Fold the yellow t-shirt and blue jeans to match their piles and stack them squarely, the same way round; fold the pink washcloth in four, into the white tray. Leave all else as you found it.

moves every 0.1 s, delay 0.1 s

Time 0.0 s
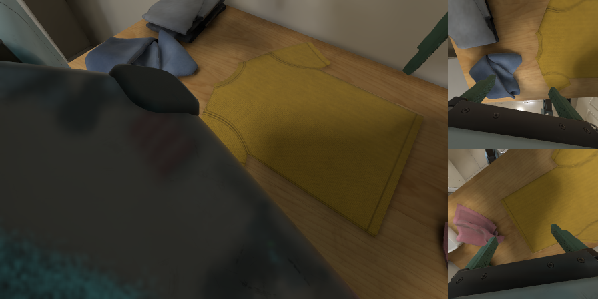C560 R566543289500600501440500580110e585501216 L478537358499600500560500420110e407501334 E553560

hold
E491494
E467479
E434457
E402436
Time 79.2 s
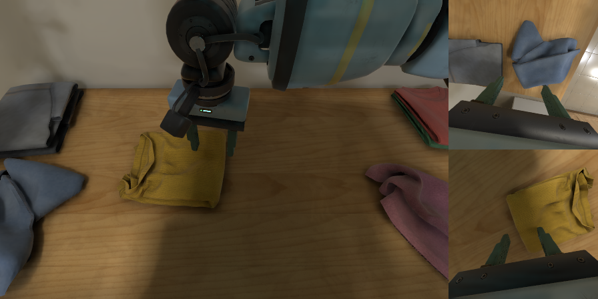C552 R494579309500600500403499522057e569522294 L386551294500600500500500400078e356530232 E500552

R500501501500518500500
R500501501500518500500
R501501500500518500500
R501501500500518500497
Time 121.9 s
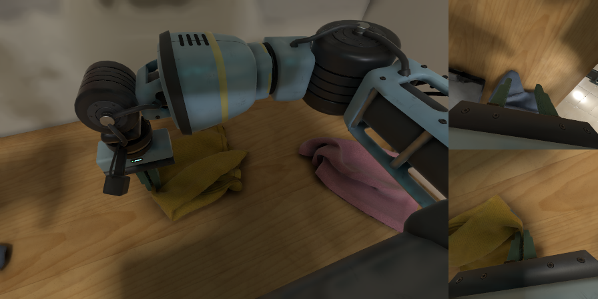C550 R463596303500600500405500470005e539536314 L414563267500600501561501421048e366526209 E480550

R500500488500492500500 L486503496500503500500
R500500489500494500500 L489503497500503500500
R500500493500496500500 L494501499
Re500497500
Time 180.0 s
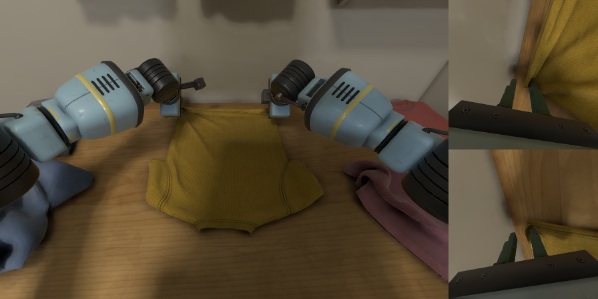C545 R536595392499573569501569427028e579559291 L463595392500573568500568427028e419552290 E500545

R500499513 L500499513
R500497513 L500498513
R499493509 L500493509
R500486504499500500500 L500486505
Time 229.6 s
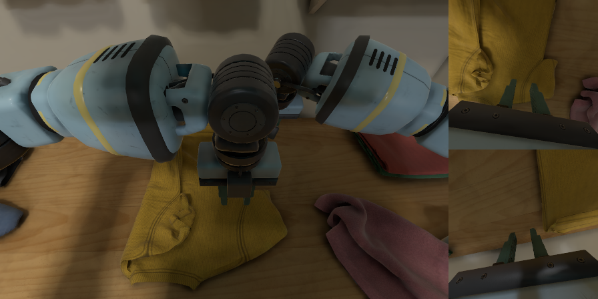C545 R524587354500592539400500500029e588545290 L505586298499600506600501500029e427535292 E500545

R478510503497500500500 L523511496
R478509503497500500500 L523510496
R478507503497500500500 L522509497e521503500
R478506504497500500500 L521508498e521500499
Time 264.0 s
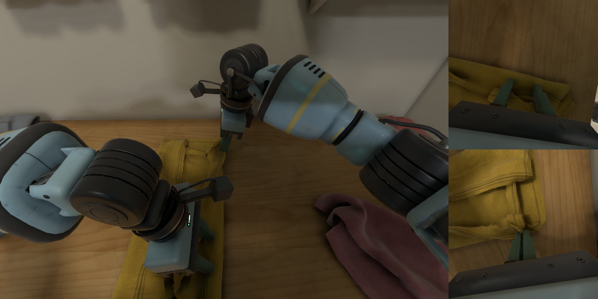C545 R499596345483598500500500600003e563556293 L492596279537593500501500400043e395556280 E500545

R494494503 L487498500
R492495504501500499500 L485498500
R490497505502500497500 L484498500
R487498505503500496500 L483497500
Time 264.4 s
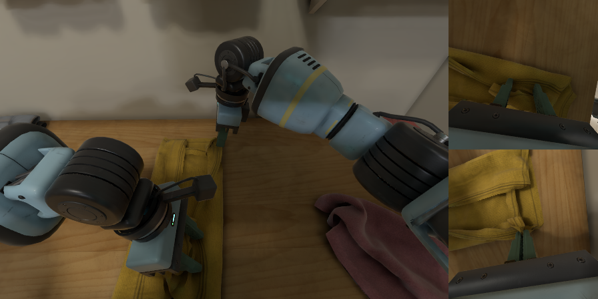C545 R496593346483599501500499600003e559553293 L487596279537593500501500400043e389555277 E500545

R486499506503500496500 L483496500
R487499507503500497500 L483498500
R488500507503500497500 L482500500
R490502507503500496500 L483500500
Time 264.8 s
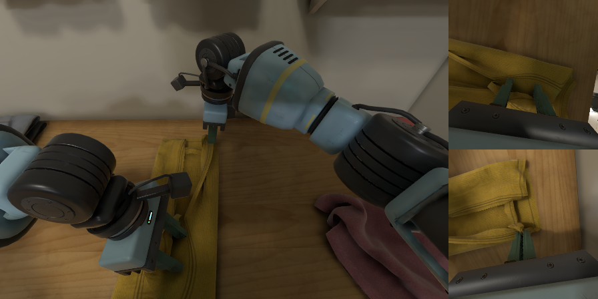C545 R490593349489599505500495600003e550550293 L479594279537593500501500400043e382554272 E500545

R490503506502501497500 L484500500
R492505505502501497500 L485500500
R493505504503500497500 L486500500
R494505504502500498500 L488501500
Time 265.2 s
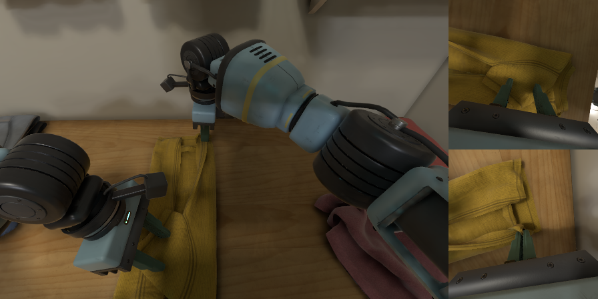C545 R486594352494599508500492600003e542548291 L472594279537593500501500400043e376554266 E500545

R495505504501500498500 L490501500
R498503502501500499500 L494500500e495495495
hold
hold
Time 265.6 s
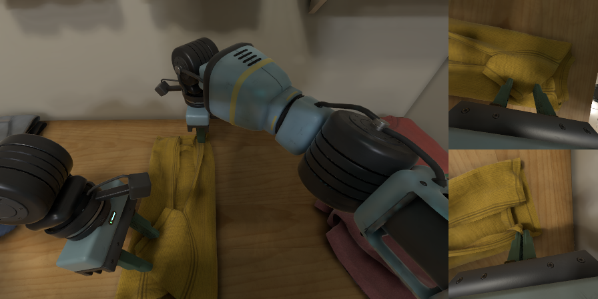C545 R484596353497599510500490599003e537547290 L468595279537593500501500400043e373553262 E500545

R500500501
hold
hold
hold
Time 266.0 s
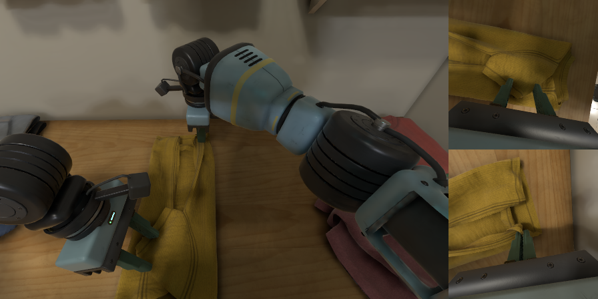C545 R484596353496599511500489599003e537547290 L468595279537593500501500400043e372552262 E500545

R502501500499500501500 L497497501
R505501500498500503500 L494493501
R507502500498500505500 L493491501
R507502500498500506500 L493491501
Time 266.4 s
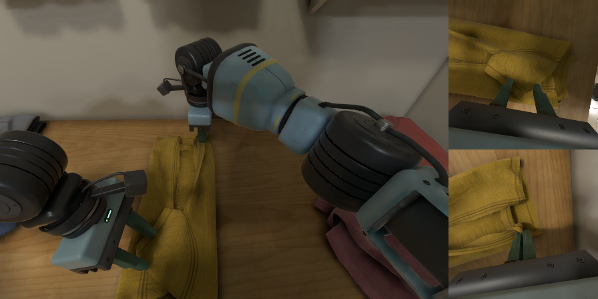C545 R485596353494599509500491600003e539548291 L467593279537593500501500400043e372551261 E500545

R506503500498500505500 L493491502
R505502500498499504509 L494491504
L497491507
R501500500499500501512 L500491510501500501497
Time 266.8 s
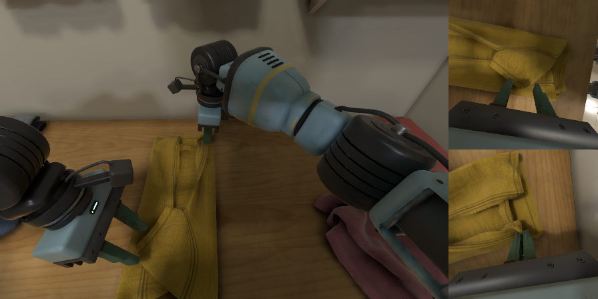C545 R488597353487599506500494600010e545550292 L464589280537593500501500400043e370549259 E500545

R500498500 L501492517
R500496499 L501492525501500501500
R500494499501500501500 L502492532
R502492498501500502500 L503492537501500501497
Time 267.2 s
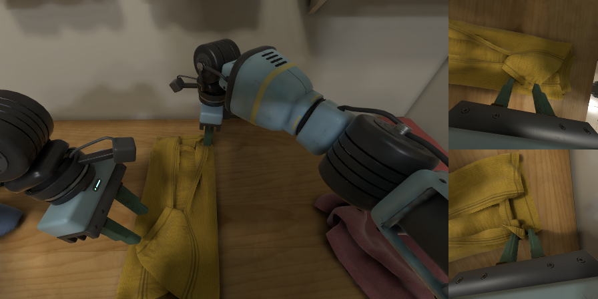C545 R488596353486599505500495600022e546550292 L464585287536593501501501400040e372548262 E500545

R502490497501500502500 L504494539e516495517
R502489497501500503504 L504496540501499501500e515495516
R504489496502500503500 L504497538502499501500e517497516
R506491495502500503500 L505499536502500502500e518498516
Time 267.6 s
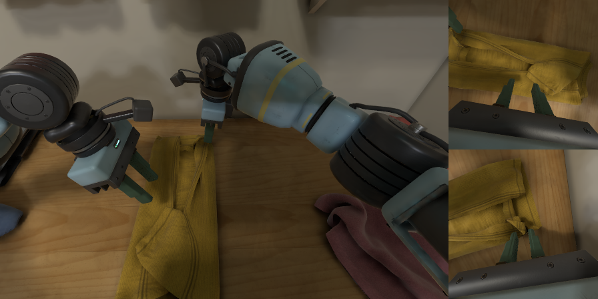C545 R489592352483598507500493600026e551550293 L465583304535594502501502400037e378546269 E500545

R508494495501500503500 L508501534502500502500
R511497494 L510502533501499502496
R516498493499500501500 L512503532501499502500
R520498493499500500503e520508499 L514504531502500502500
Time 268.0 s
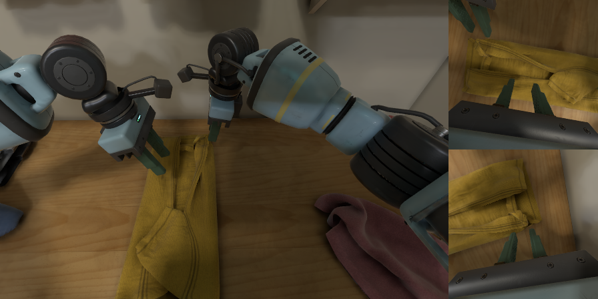C545 R492589349479597509501491600026e559552293 L468583320532595504501504400033e387546276 E500545

R523499493499500500500 L516504529502500502500
R524499493 L516505528
R526499493 L515506526501499501500
R526499493499499501500 L514506523501499502497
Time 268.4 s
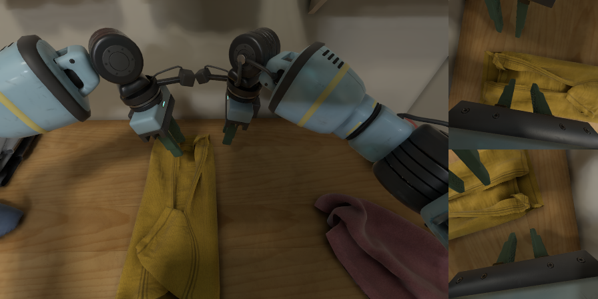C545 R502589346479597508501492600029e569555293 L475585333529595505501505400033e398546283 E500545

R524500494 L513505520
R520500496 L511505517501500501500
R511500497 L506503511
L502501504
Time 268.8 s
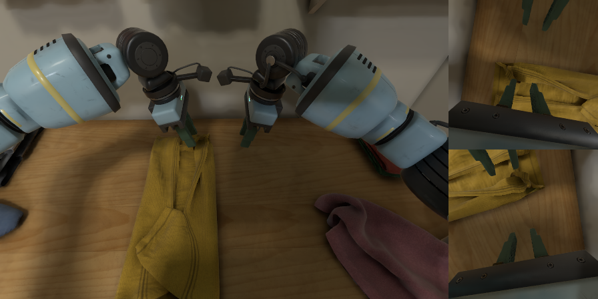C545 R512588344478597507500493600029e579557291 L480587342527596506502506400030e408546288 E500545

L500500500
hold
B500501500
B500504500
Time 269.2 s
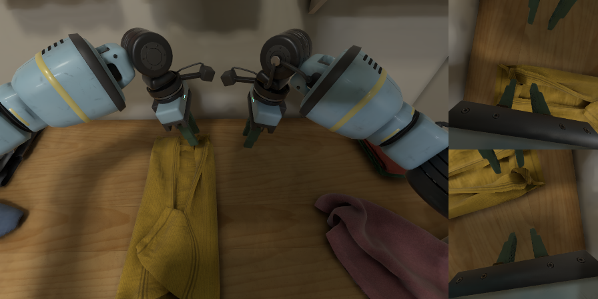C545 R513588343478597507500493600029e580557291 L481588343527596507502506400030e409546288 E500545

B500511500
B501519500
B501525500
B501529500
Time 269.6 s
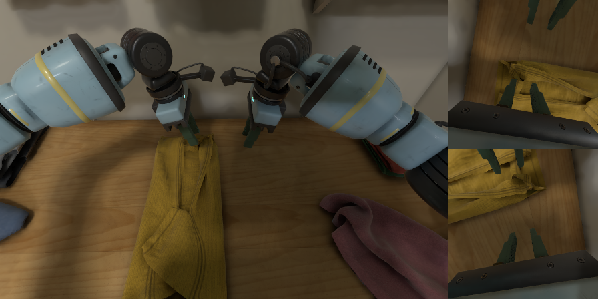C545 R513588344477597507500493600029e580557291 L481588343527596507502507400030e408546288 E500545

B501532500
B501532500
B501529501
B501524501
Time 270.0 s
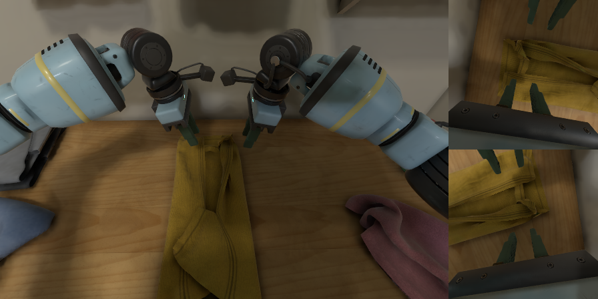C545 R513588343478597507500493600029e580557291 L481588343527596507502507400030e409546288 E500545

B501519500
B500512500
hold
hold
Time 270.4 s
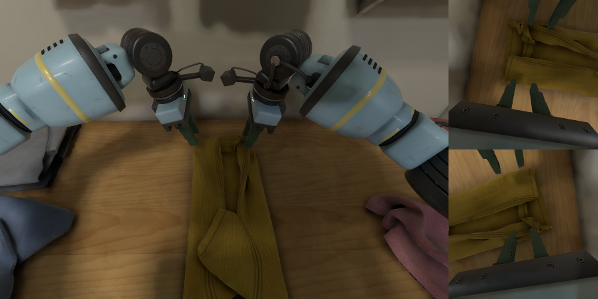C545 R513588343478597507500493600029e581557291 L481588343527596507502506400030e409546288 E500545

hold
hold
hold
hold
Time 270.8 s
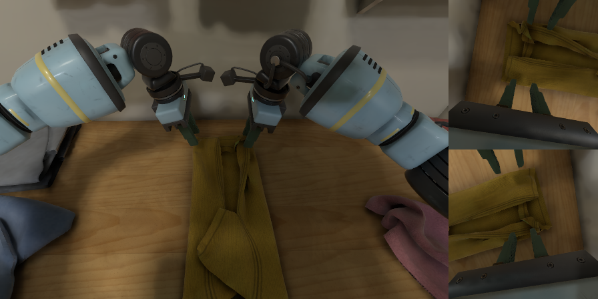C545 R513588344478597507500493600029e580557291 L481588343527596507502506400030e409546288 E500545

hold
R500502502499499500503 L501503502499500499500
R499505504498499501504 L501506504498499499500
R499507507498498501500 L502508505498499499500
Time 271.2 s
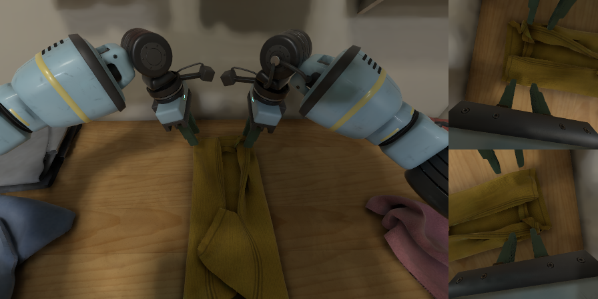C545 R513589344478597506500493600032e580557291 L481588343528596506502506400030e409547288 E500545

R499507509498498501500 L502508507498498498500
R498506510497498501500 L502508509497498498500
R498506511496497501504 L502508510496499498500
R498506513495497501500 L503507510496499498500
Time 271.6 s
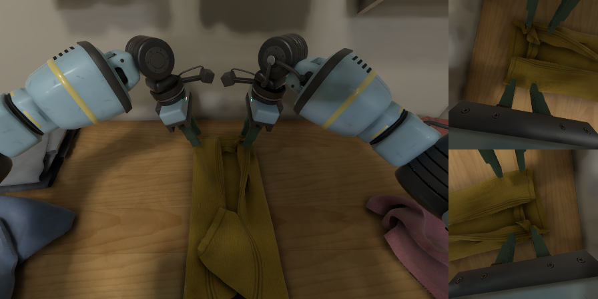C545 R513592347476597502497497600033e576557292 L482592346530595503504502400030e412549289 E500545

R498505514495497501500 L503506510496498499500
R498504512496498501500 L503505510496499499500
R499503510497498501500 L502504509497499499500
R500502506498499500500
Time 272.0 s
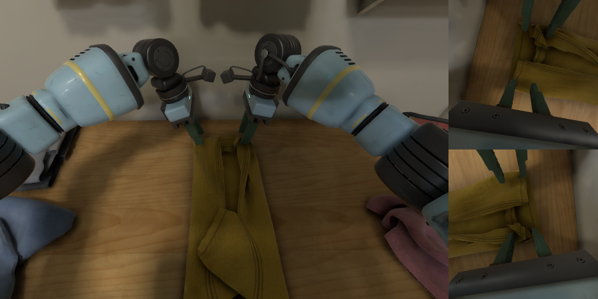C545 R512594353475596494493505600037e567554293 L483594351532595497506495400030e419550291 E500545

L500501501
R500500500
hold
hold
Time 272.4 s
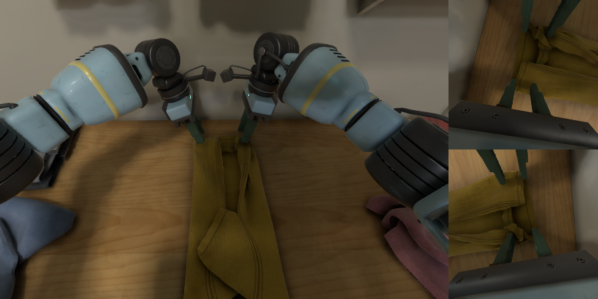C545 R512594354475596492492506599037e564552293 L483595352532595497507494400030e421550291 E500545

hold
R500503501 L500502500
R500506501 L500505500
R500509502 L500507500
R500510502 L500507500
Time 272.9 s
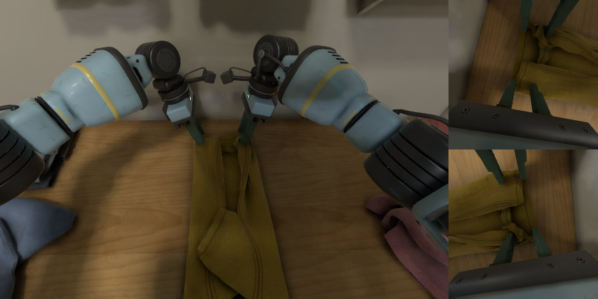C545 R512596355475596492492506599037e564553293 L483596352532595497507494400030e421550291 E500545

R499509501 L500507500
R499507501 L500506500
R500504501 L500504500499500500497
L500502500499500500509
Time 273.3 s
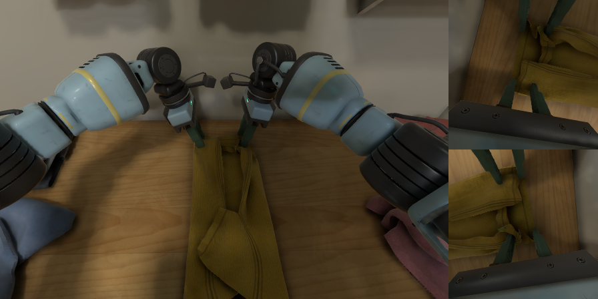C545 R512599355475596492492507599037e563554293 L483599352532595497507494400030e421552291 E500545

hold
L500500501
hold
hold
L500500500
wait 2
